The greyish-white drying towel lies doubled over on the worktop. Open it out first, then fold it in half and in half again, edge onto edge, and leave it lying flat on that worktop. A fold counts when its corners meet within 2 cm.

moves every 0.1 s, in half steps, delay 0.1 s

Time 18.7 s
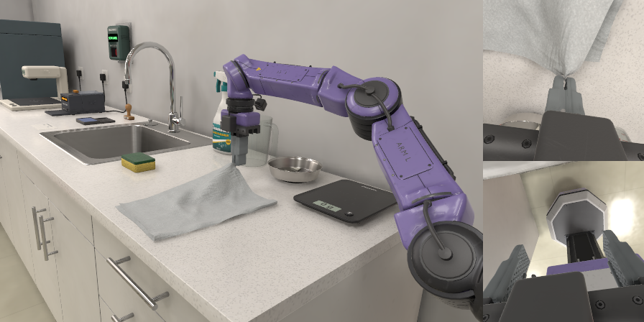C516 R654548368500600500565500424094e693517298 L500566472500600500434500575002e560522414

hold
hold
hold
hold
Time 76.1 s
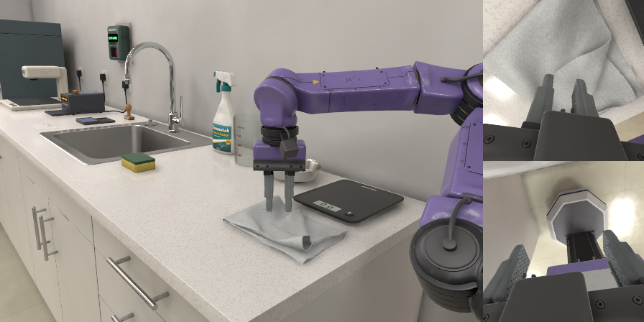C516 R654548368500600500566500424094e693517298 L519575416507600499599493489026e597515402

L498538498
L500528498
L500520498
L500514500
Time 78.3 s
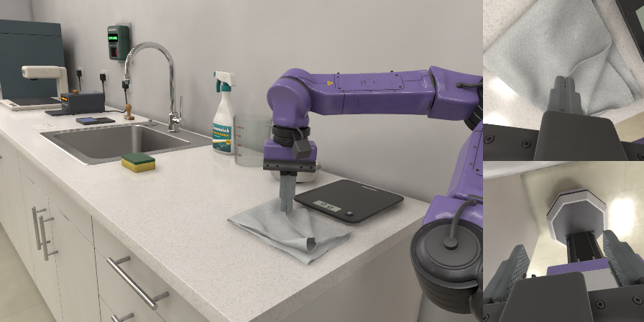C516 R654548368500600500565500424094e693517298 L523573416500600500599500489000e605518399

hold
hold
L512488498
L527478498498500498500
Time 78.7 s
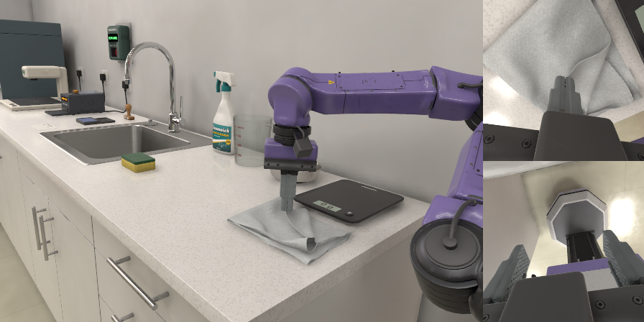C516 R654548368500600500566500424094e693517298 L523572416500600500599500489000e605518399

L547468497
L565466495496500497500e546502458
L580472493496500497500e558508450
L588484490497502495500e562516446
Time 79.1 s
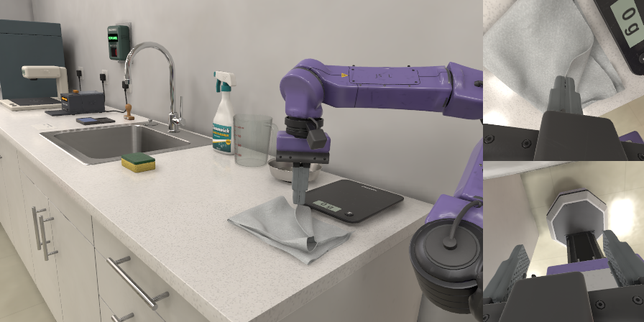C516 R654548368500600500565500424094e693517298 L530568415501600499599499489000e609517395

L589504486497502495500
L585524482497502495500
L576540478
L566550477497500495500
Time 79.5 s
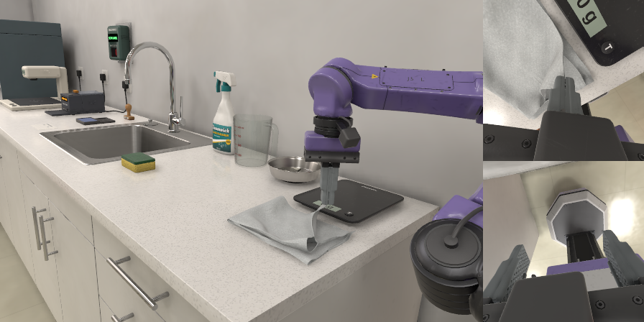C516 R654548368500600500565500424094e693517298 L545569412502600497599497488000e621521384

L552550477497500495500e540530471
L537546481e531528482
L525538483e523528495
L516530488498502498500e518526503
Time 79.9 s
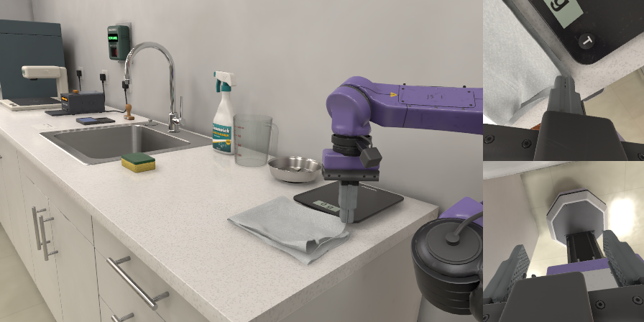C516 R654548368500600500566500424094e693517298 L551576410504600496599495489000e626525380

hold
hold
L502504498
hold
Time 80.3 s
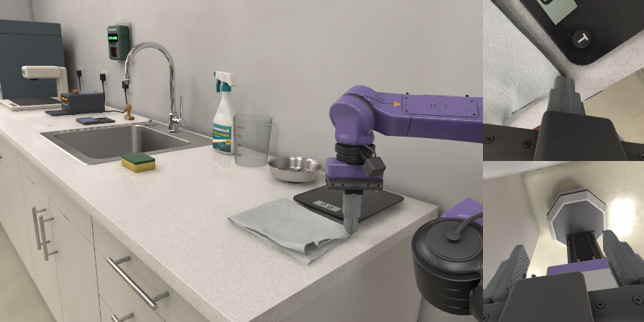C516 R654548368500600500566500424094e693517298 L553579408505600495599495488000e628528381

hold
hold
L500498500500500500514
hold
hold
